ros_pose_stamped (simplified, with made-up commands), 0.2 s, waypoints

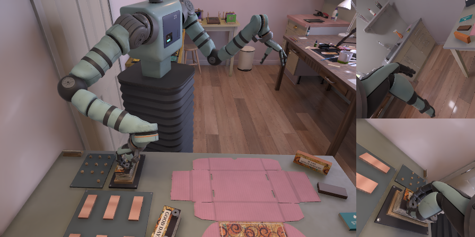R 98 -510 901, 0 0 -100, -100 0 0, 15, tips 13 25 104, 20 53 105, 6 52 105. L 526 184 1115, 0 0 -100, -100 0 0, 81, tips 13 10 103, 18 -89 104, 3 -90 105. Base. Camera 525 -971 1519, -34 75 -57, 92 40 -3
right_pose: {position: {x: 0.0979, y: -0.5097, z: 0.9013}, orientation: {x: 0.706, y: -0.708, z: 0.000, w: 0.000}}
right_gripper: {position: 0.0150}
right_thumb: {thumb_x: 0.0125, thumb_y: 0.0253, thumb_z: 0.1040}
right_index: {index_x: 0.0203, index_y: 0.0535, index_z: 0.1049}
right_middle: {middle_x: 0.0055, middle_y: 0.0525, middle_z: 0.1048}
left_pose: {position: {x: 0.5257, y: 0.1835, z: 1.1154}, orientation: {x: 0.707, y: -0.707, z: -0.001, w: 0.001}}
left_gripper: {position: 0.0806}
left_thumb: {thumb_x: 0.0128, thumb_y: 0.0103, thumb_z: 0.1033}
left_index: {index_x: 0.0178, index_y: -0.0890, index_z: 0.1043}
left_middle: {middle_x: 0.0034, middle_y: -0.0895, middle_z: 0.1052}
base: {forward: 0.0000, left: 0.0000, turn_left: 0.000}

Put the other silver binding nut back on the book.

right_pose: {position: {x: 0.0977, y: -0.5103, z: 0.9006}, orientation: {x: 0.533, y: -0.846, z: -0.001, w: 0.000}}
right_gripper: {position: 0.0001}
right_thumb: {thumb_x: 0.0146, thumb_y: 0.0376, thumb_z: 0.1000}
right_index: {index_x: 0.0192, index_y: 0.0472, index_z: 0.1029}
right_middle: {middle_x: 0.0053, middle_y: 0.0482, middle_z: 0.1032}
left_pose: {position: {x: 0.5257, y: 0.1832, z: 1.1153}, orientation: {x: 0.707, y: -0.707, z: -0.001, w: 0.001}}
base: {forward: 0.0000, left: 0.0001, turn_left: 0.000}
